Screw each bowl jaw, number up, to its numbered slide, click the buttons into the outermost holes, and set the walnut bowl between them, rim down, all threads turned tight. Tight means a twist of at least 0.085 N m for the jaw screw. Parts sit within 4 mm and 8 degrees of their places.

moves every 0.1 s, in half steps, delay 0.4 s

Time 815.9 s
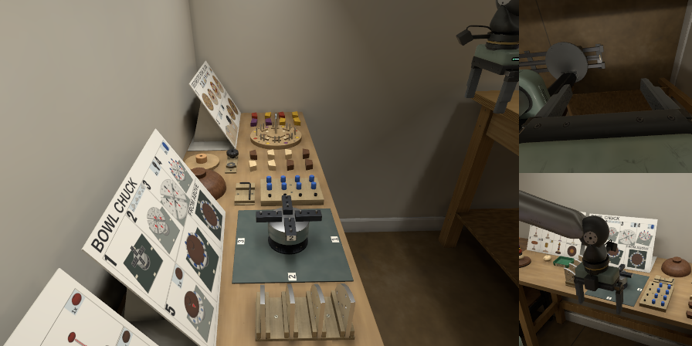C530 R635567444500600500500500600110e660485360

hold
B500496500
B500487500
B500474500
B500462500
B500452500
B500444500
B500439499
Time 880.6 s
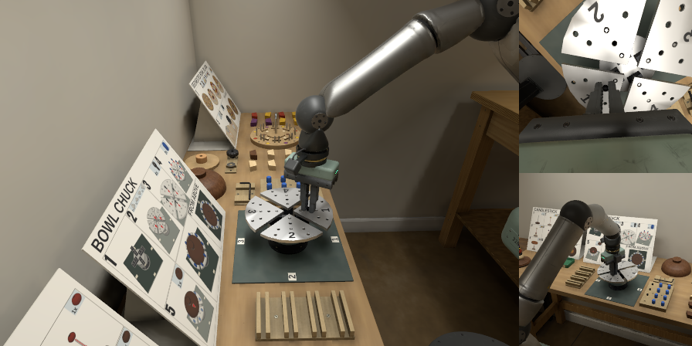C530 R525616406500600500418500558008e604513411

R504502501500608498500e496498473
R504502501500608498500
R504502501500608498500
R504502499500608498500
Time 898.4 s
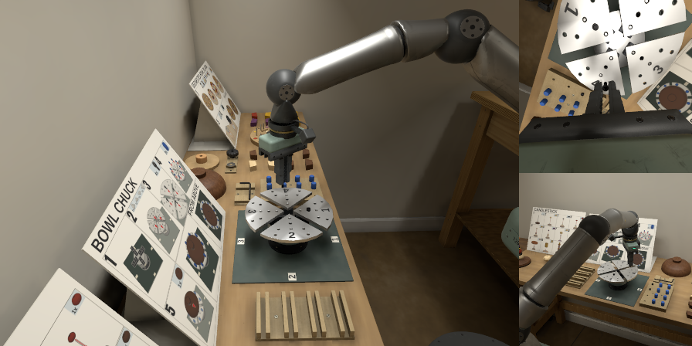C530 R512607421500600500425500434009e599525424

hold
hold
R500500498500500500500
hold
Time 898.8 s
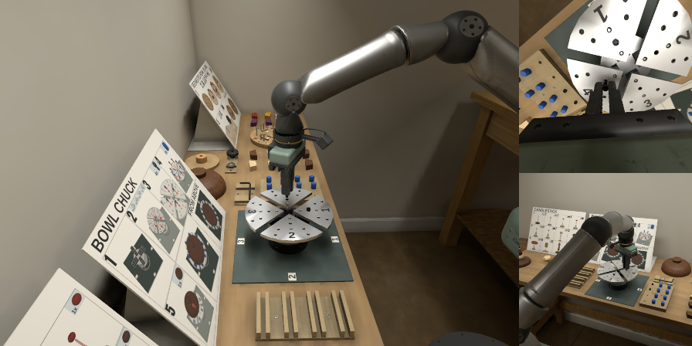C530 R514612417500600500457500410009e600526426

R500500500
hold
hold
R500506500500488500500
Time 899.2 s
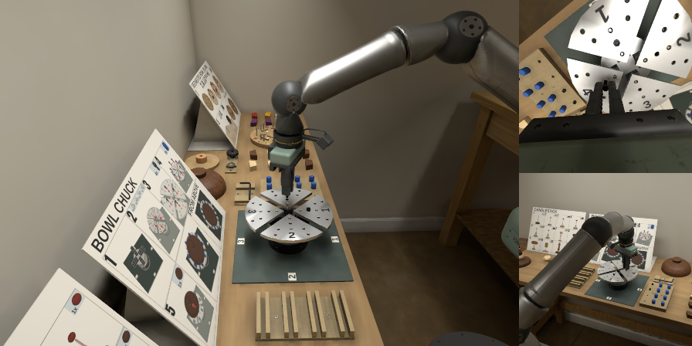C530 R514612417500600500457500410009e600526427

R500512500500474500500
R500514500500470500500
R500512500500470500500
R500510500500472500500
R500508502500476500500
R500506502500480500500
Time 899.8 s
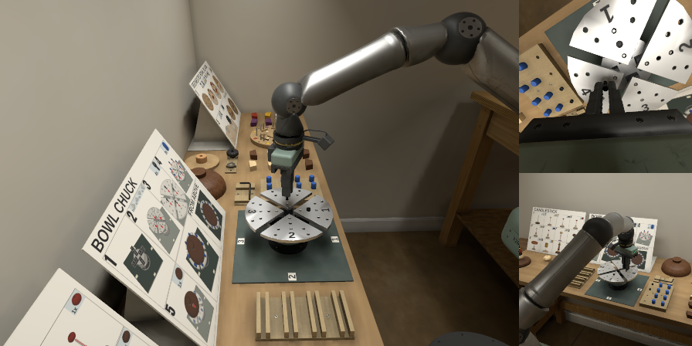C530 R514613417500600500466500406009e600527427

R500506500500484500500
hold
R500502500
hold
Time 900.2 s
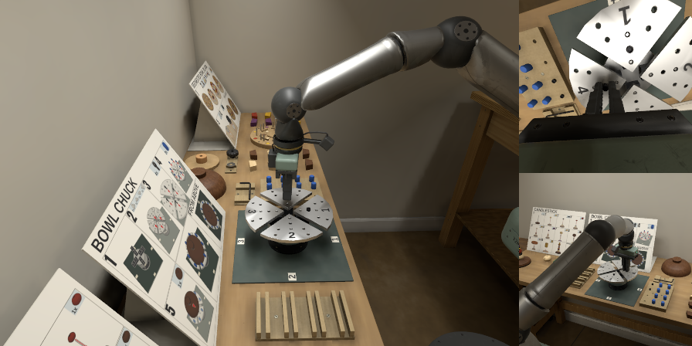C530 R514615417500600500487500401009e599529429

hold
R500502500500546500500
R500502500500592500500
R500502500500608500500
R500502500502608500500e496488477
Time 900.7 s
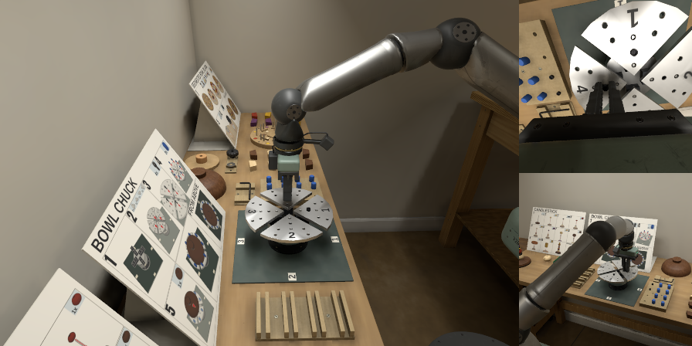C530 R514616417500600500494500400009e599530429

R500502500502608500500
R500502500500608500500
R500502500500608500500
R500502500500608498500
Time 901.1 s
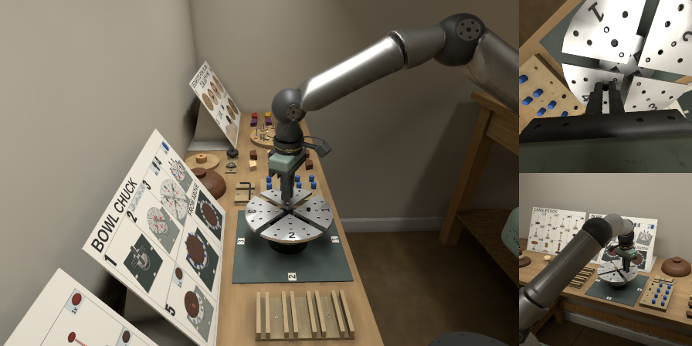C530 R514616417500600499442499418009e599527426

R500502500500610498500
R500502500500610500500
R500502500500608500500
R500502500500608500500
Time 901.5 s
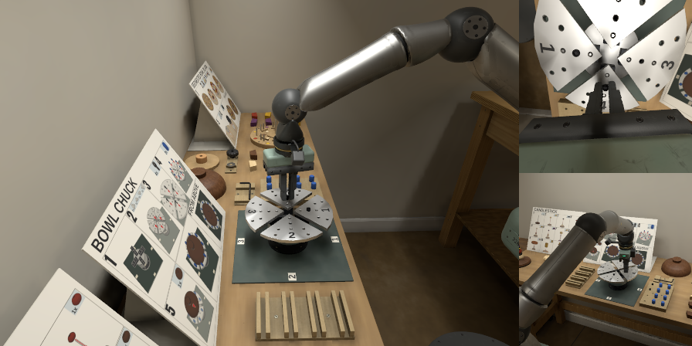C530 R514616417499600500401499488009e598524420

R500502500500608500500
R502502500500608500500
R502502500500608500500
R502502500500608498500
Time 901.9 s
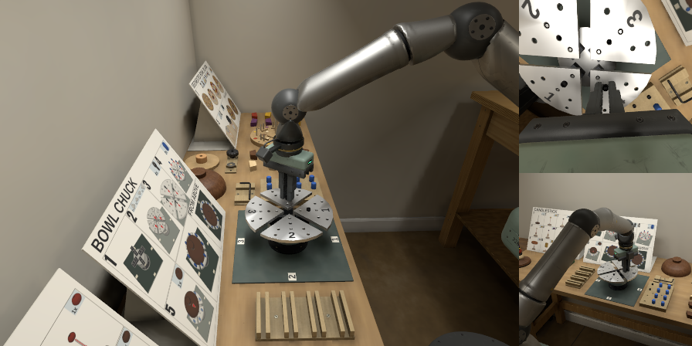C530 R514616417500600500425500566009e597522413

R502502500500608498500
R502502500500610500500
R502502500500608500500
R500502500500608498500e493502479
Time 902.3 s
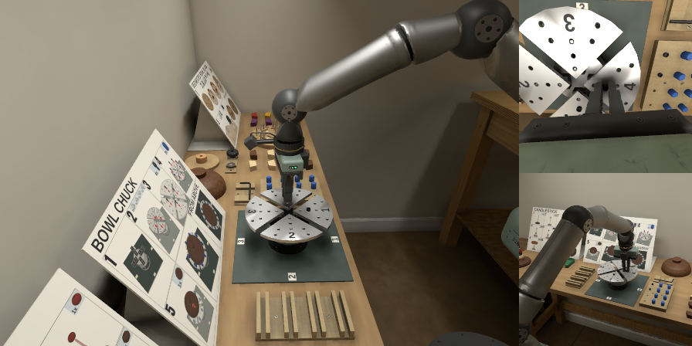C530 R514616417499600500499500600009e596520406

R500502500500608498500
R500502500500608500500
R500500500500610500500
R500500500500610500500
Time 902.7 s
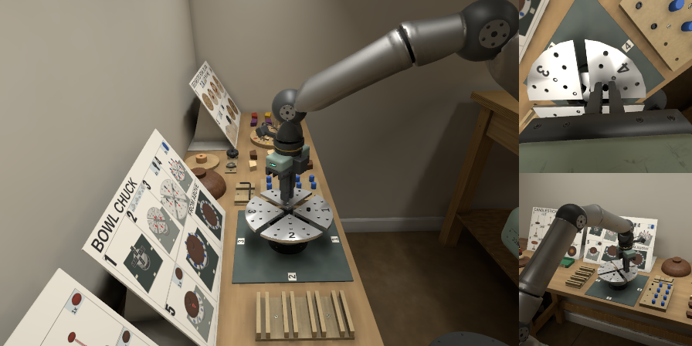C530 R514616418499600500573500568009e594520400

R500500500500608500500
R500500500500608500500
R500500500502608500500
R500500500502608500500
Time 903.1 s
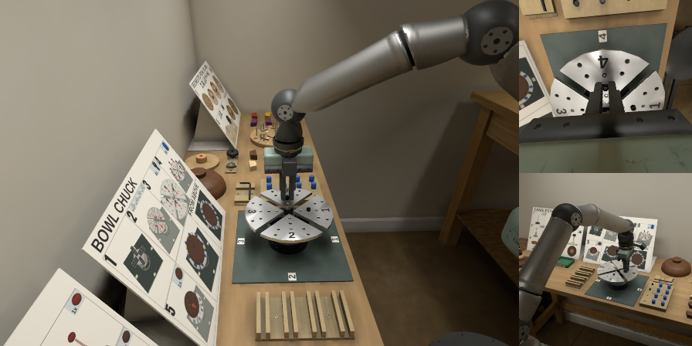C530 R514616418500600500600500491009e593520394

R500500500502608500500
R500500500502602500500
R500500500500580500500
R500500500500554500510
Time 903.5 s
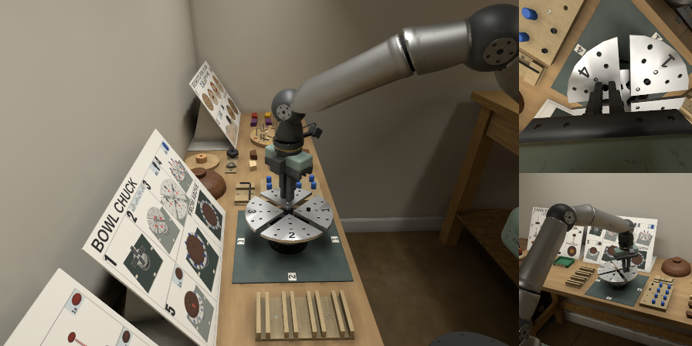C530 R514616417500600500560500420009e591522388

R500500500500528500505
R500500500500510500500
hold
hold
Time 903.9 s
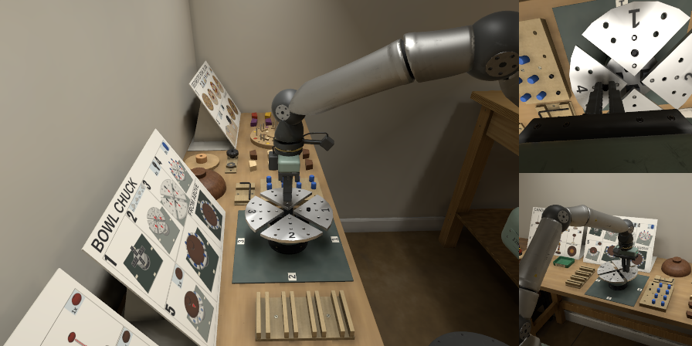C530 R514616417500600500490500401009e590524382

hold
hold
R500500500500454500500
R500500500500406500500
R500500502500392500500
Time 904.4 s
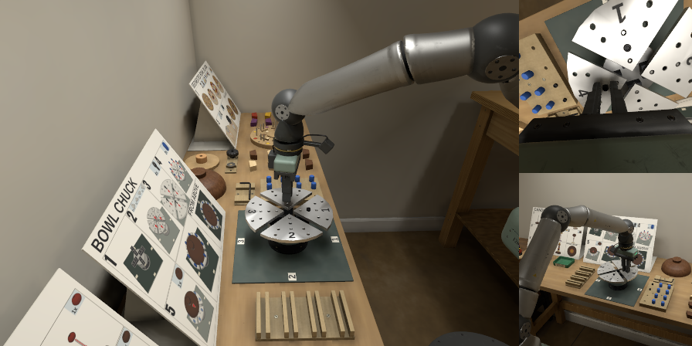C530 R514616417500600500477500403014e590524381

R500500500500392500500
R500500500500392500500
R500500500500392500500
R500500500500390500500
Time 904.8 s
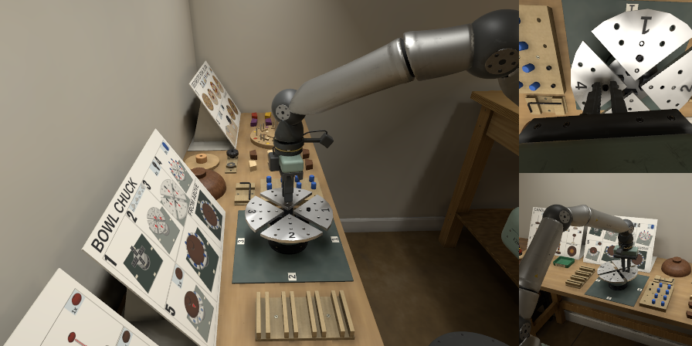C530 R514616417500600500522500403014e590523383

R500498500500392500500
R500498500500392500500
R500500500498392500500
R500500500498392500500
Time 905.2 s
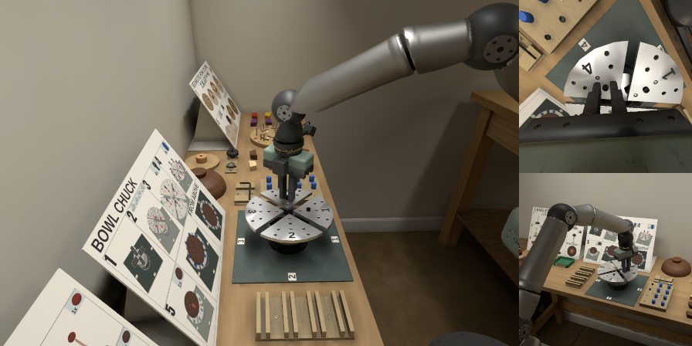C530 R514616417500600500587500451014e592521390

R500500500500390500500
R500500500500390500500
R500500500500392500500e506502536
R500500500500392500500
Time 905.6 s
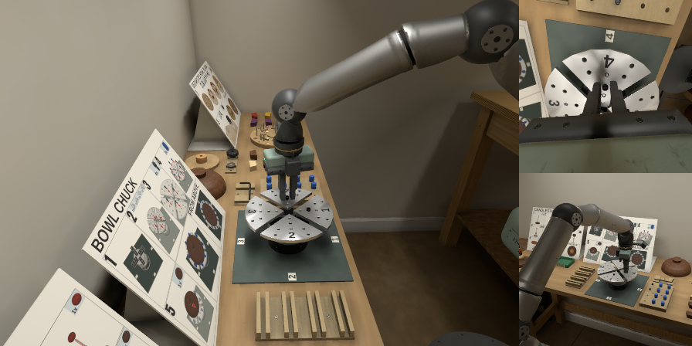C530 R514616418500600500595500532014e593520396

R502500500500392500500
R500500500500392500500
R500500500500392500500
R500500500500392500500
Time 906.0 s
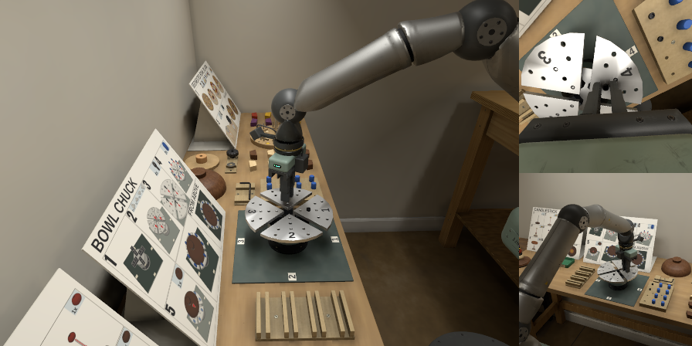C530 R514616417500600500539500592014e595520403

R500500500500392500500
R500500500500392500500
R500500500500392500500
R500502500500392500500
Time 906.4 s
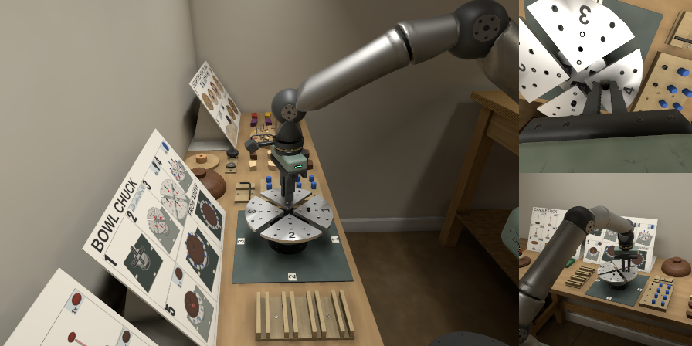C530 R514616417500600500458500591014e596521409

R500500500500392500500
R500500500500390500500
R500500500500392500500e506516534
R500500500500392500500
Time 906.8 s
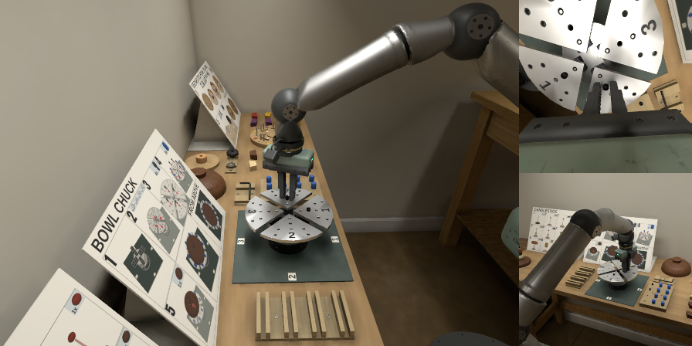C530 R514616417500600500405500530014e597522415

R500500500500392500500
R500500498500392500500
R500500500498396500500
R500500500498420500500
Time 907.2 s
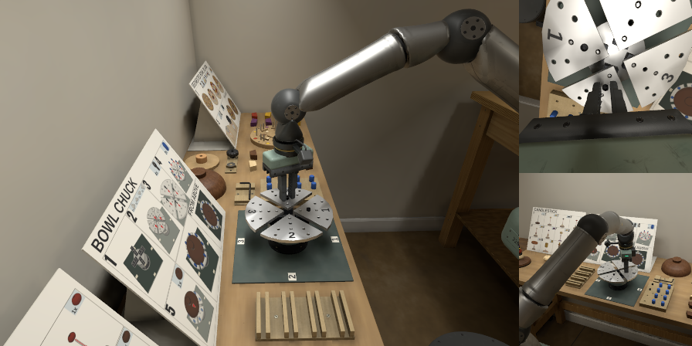C530 R514616417500600500414500449014e598525422

R500500500500448500486
R500500500500472500500
hold
hold
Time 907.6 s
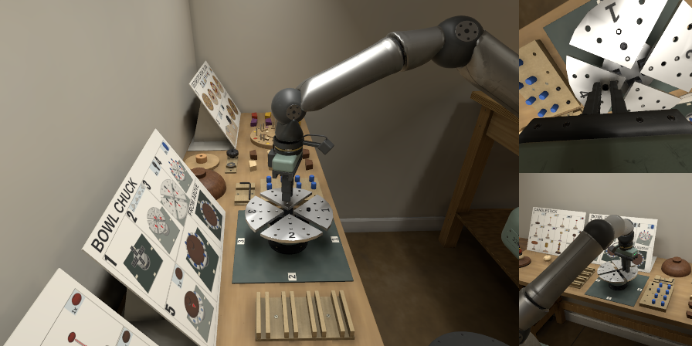C530 R514616417500600500476500403014e599528428

R500502500500500500500
hold
hold
R500502500500546500500
R500502500500594500500
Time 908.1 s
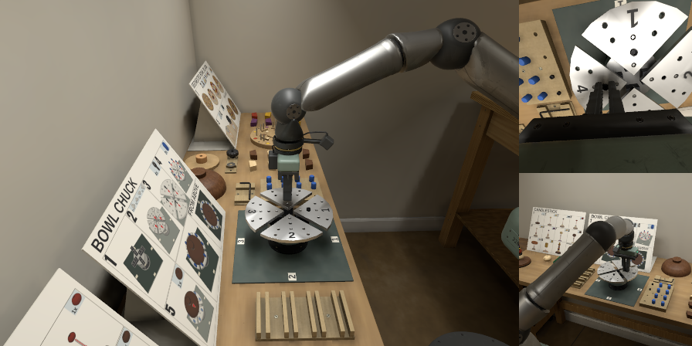C530 R514616417500600500494500400009e599530429

R500502500500608500500
R500502500500608500500
R500502500500608500500
R500502500502608500500e496488477
R500502500502610498500
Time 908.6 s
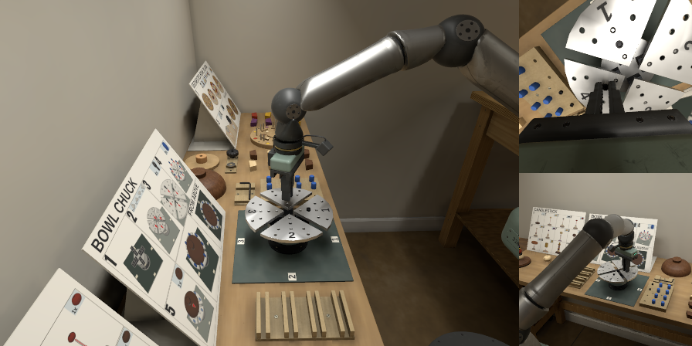C530 R514616417500600500451500413009e599528427

R500502500500610500500
R500502500500608500500
R500502500500608500500
R500502500500608500500
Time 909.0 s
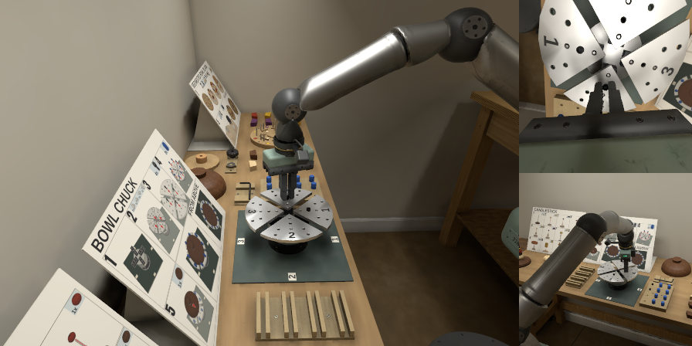C530 R514616417500600500402500478009e598524421

R500502500500608500500
R502502500500608498500
R502502500500608498500
R502502500500608500500
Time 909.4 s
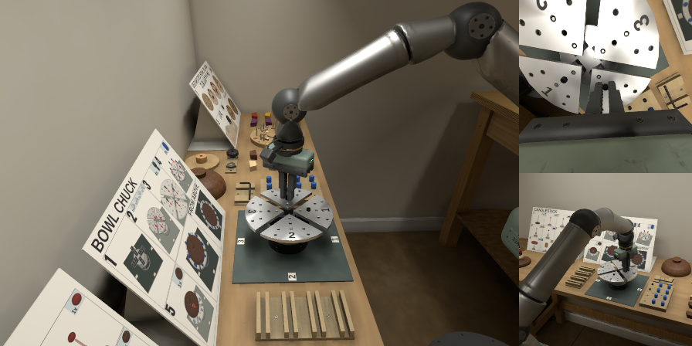C530 R514616417500600500418500558009e597522415

R502502500500608500500
R502502500500610500500
R502502500500610498500
R500502500500608498500
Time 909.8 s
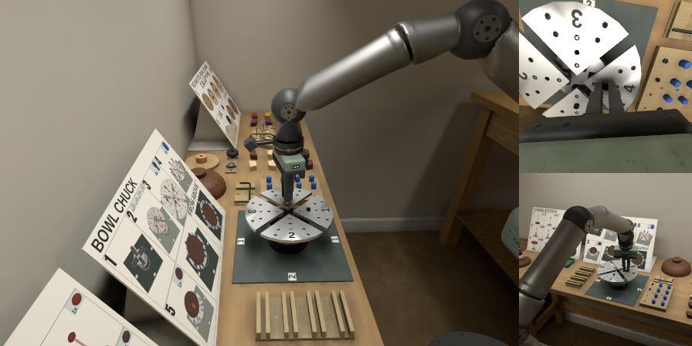C530 R514616417500600500488500599009e596520408

R500502500500608500500
R500502500500608500500
R500502500500608500500e495502479
R500502500500608500500
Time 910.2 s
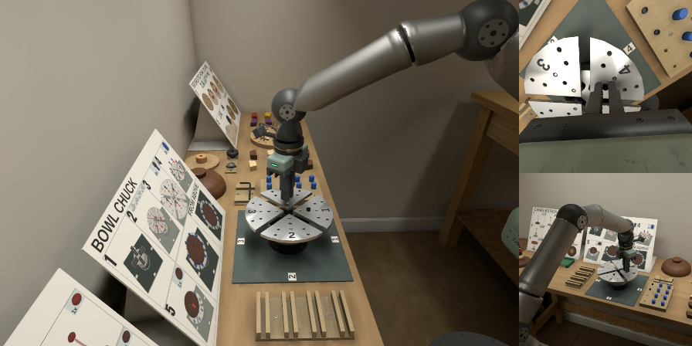C530 R514616418500600500566500575009e595520401

R500502500500608500500
R500502500500608500500
R500502500500608500500
R500502500500608500500
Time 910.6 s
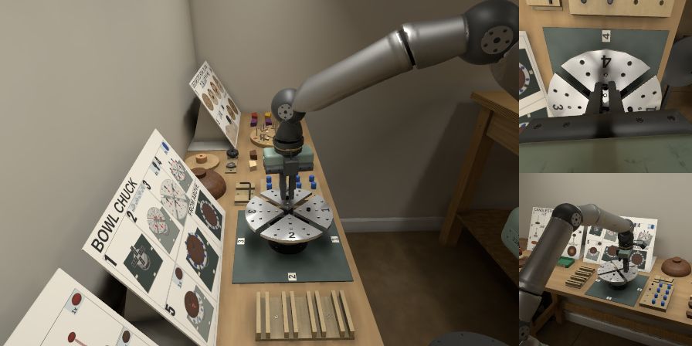C530 R514616418500600500600500501009e593520396

R500502500500608500500
R500502500502610498500
R500502500502604498500
R500502500500580500500
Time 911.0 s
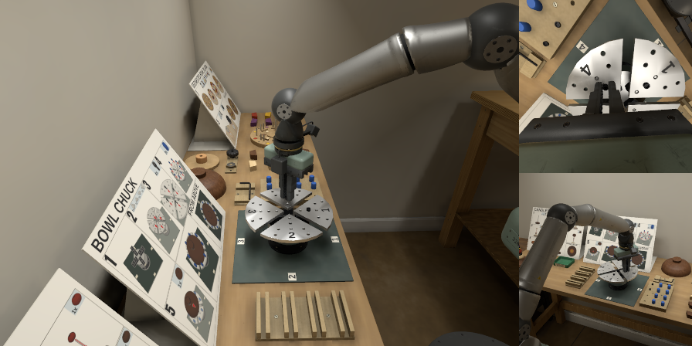C530 R514616418500600499568500427009e592521390

R500502500500552500510
R500502500500526500505
R500502500500510500500
hold
